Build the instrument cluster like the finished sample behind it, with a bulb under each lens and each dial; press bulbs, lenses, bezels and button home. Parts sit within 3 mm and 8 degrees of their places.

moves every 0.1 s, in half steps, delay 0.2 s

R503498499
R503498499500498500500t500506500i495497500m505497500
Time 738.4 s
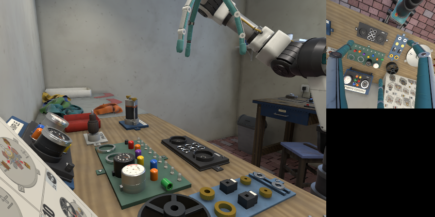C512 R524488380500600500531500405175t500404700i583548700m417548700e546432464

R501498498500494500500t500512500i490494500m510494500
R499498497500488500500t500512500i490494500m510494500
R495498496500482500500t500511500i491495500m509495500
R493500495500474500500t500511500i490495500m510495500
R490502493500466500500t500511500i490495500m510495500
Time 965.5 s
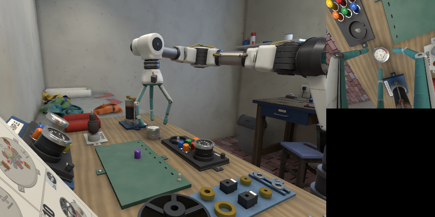C512 R489551436502600499405502531085t500452699i542525699m457524699e546484503

R503498497501478503500
R503498499501486503500
hold
R503498499500496500500
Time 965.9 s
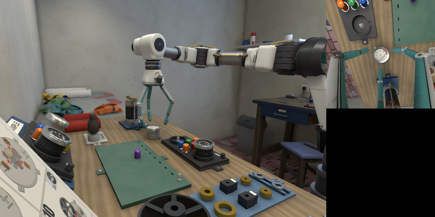C512 R489551436500600500401500517085t500452699i542525699m457524699e547485504

hold
hold
hold
hold
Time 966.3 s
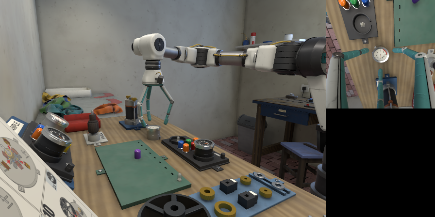C512 R489551436500600500401500515085t500452699i542525699m457524699e547485504

R503510497t500505500i496497500m505498500
R503522497
R503536497t500505500i496497500
R503542497t500501500i498499500
R503538497t500507499i491495499m508495499
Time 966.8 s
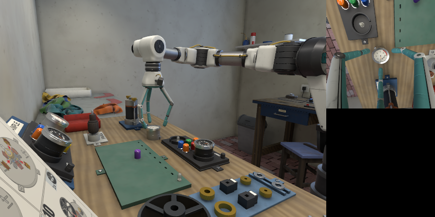C512 R489555436500600500401500515075t500457699i539522699m462522699e547486504

R503528499t500501500i498499500m502499500
R503516499t500506500i493496499m507496500
R503508499t500498501i503502501m498501501
R503504499
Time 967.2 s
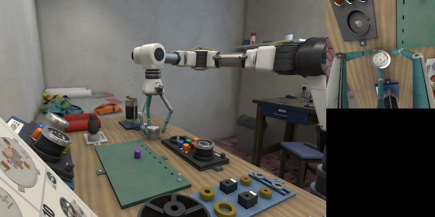C512 R489560436500600500401501515066t500460699i534519699m466520699e547488504

hold
Ri501501500m498501500
Rt500499500
hold
Rt500503500i497498500m502498500
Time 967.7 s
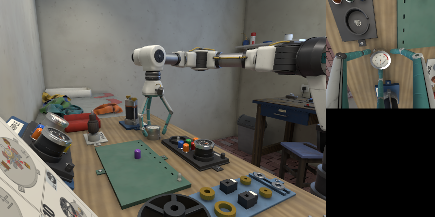C512 R489561436500600500401500515070t500459700i536521700m464521699e547488504

Rt500505500i495497500m504497500
Rt500505500
Rt500505500i495497500m504498500
Rt500505500i495497500m505498500
Rt500505500i495497500
Rt500505500i495497500m504498500
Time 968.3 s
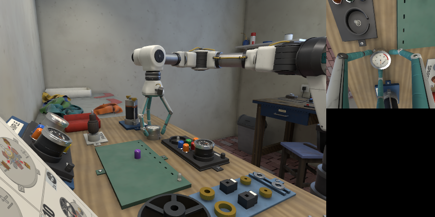C512 R489561436500600500401500515058t500465700i530517700m469518700e547488504

Rt500505500i499500500m504497500
Rt500500499m504497500
Rt500505499i492495498m506496499
Rt500513497i482489495m515491496
Rt500521495i474485491m523487492
R503496499t500521494i474484491m525486491
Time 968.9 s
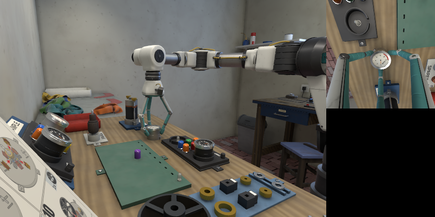C512 R489561436500600500401500515049t500470699i526515700m473515700e547488504

R503488499
R503478497
R506470496499506502500t500519495m524485492e503486503
R507468494499512502500
R512472492500524500500
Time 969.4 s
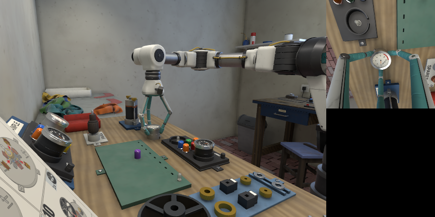C512 R489560436500600500401500515047t500471699i526516700m474516699e547487504

R515476489500534500500
R518482488500542500500
R518484488502546501500
R519486486500546500500
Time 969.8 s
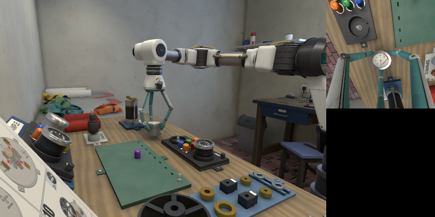C512 R491555435500600500404500529047t500471699i526516700m474516699e547485504

R519486486500544500500
R519488486500544500500
R518488488500544500500
R519490486500544500500
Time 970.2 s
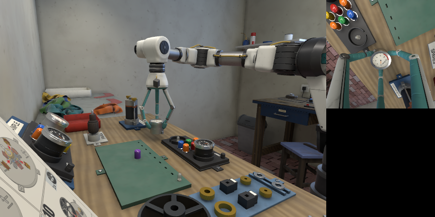C512 R493553433500600500416500554047t500471699i526516700m474516699e547485504

R519490486500544500500
R519490486500546500500
R519490486500546500500
R519490486500544500500e499492497
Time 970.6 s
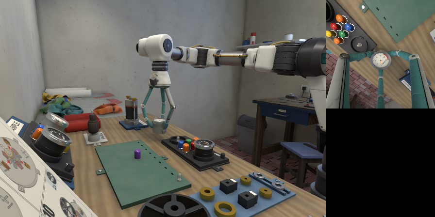C512 R496552431500600500433500574047t500471699i526516700m474516699e547485504

R519490486500544500500
R519490486500544500500
R521492487500546500500
R518492488500544500500
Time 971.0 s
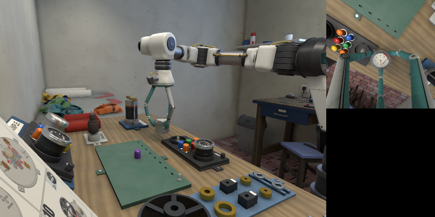C512 R499551429500600500456500590047t500471699i526516700m474516699e547483503

R518492488500544500500
R519494486500544500500
R519494486500546500500
R519494486502546501500
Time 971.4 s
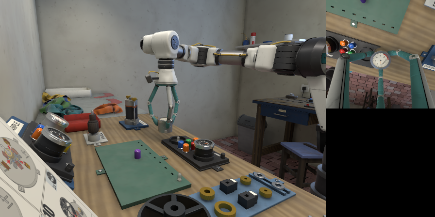C512 R502550427500600500481500598047t500471699i526516700m474516699e546483503

R518494488500544500500
R519494486500544500500
R519494486500544500500
R519494486500544500500e499492497
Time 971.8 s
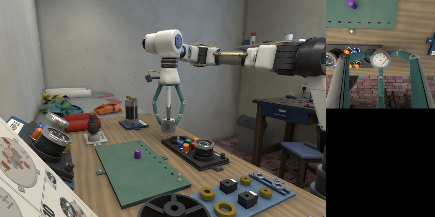C512 R504550425500600500508500600047t500471699i526516700m474516699e546483503

R519494486500544500500
R519494486500544500500
R521494487500546500500
R519496486500546500500
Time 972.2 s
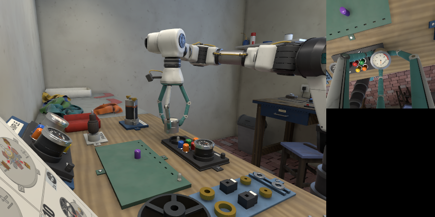C512 R507549422500600500534500594047t500471699i526516700m474516699e546482502

R518498488500546500500
R518500488500544500500
R518500488500542500500
R516502487500538500500i475483491m525485491
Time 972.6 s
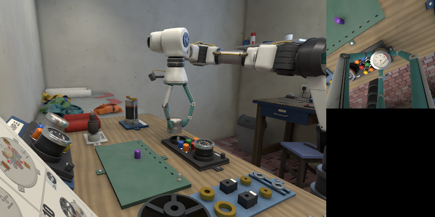C512 R510549420500600500558500581047t500471699i526516700m474516699e545482502

R515502489500532500500
R511504494500522500500
R508506497500514500500
R505506498
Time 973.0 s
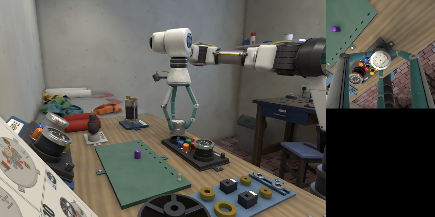C512 R512550419500600500575500566047t500471699i526515700m474516699e545482501

R503508497
hold
hold
hold
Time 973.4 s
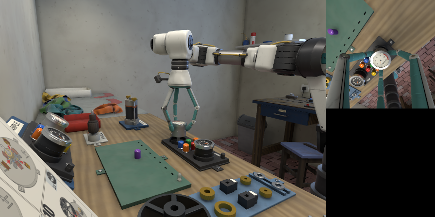C512 R513552418500600500578500563047t500471699i526515700m474516699e545483501

hold
R501504498
R501512498
R501520498
R503524499
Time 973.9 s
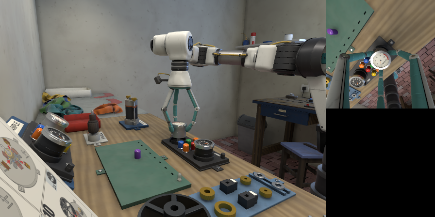C512 R513552418500600500578500563047t500471699i526515700m474516699e545483501

R503522499
R503516499
R503508499
R503504499
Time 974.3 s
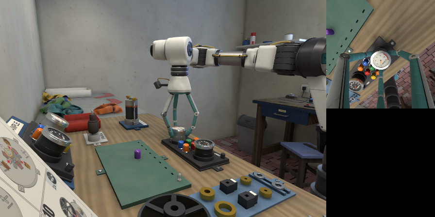C512 R512557418500600500578500563047t500471699i526515700m474516699e544485501

R503500499502502501500
R503500499t500518495i474485491m524484491
hold
R503498499500500500500
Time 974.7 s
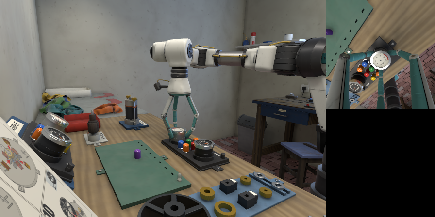C512 R512558418500600500578500563047t500471699i526515700m474516699e544485501

hold
R503500499t500514497i481488494m518488494
Rt500505499i493496498m506496498
Rt500499500i501500500m499500500
Rt500499500i501501500m499501500
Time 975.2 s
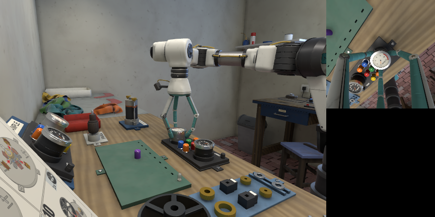C512 R512558418500600500578500563048t500470699i526515700m473515699e544485501

Rt500498500i502501500m499501500
Rt500498500i502501500m499501500
Rt500494500i506503500m495503500
Rt500489500i509505500m491505500
Rt500491500
hold
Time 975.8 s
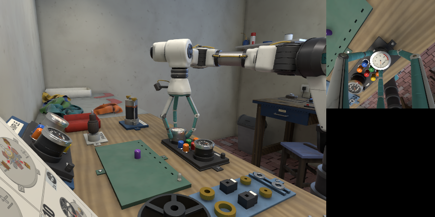C512 R512558418500600500578500563059t500464699i531518700m469518699e544485501

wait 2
R503496499
R503488499e503490503
R503476499
R503460499
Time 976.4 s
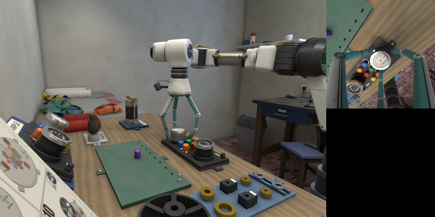C512 R513558418500600500578500563073t500457699i537522700m463522699e544485501

R503442497500498500500
R512416492500492500500
R522396485500482500500
R536400476500470500500
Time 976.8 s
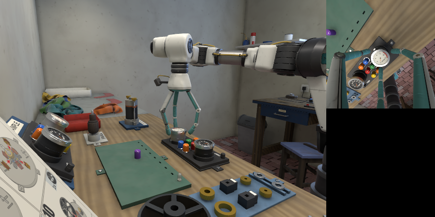C512 R513551418500600500578500563073t500457699i537522700m463522699e544481501

R545416471500462500500
R550440469500456500500
R553454468500454500500
R553464468500454500500e492482483
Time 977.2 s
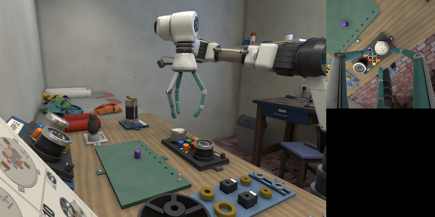C512 R518535415500600500565500576073t500457699i537522700m463522699e543476498

R554470466501454498500e491482481
R553476468501454498500
R551478467500456500500
R544484473500462500500
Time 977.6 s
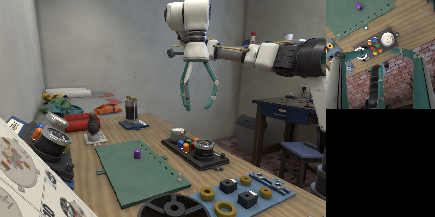C512 R527529409500600500542500591073t500457699i537522700m463522699e541473494

R535488478500472500500
R523492486500480500500
R515496491500488500500
R509496495
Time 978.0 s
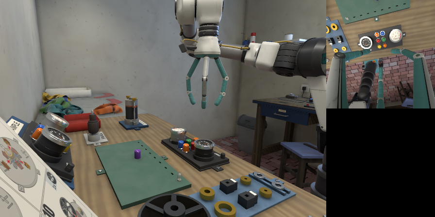C512 R534526405500600500522500598073t500457699i537522700m463522699e539472491

hold
hold
hold
hold
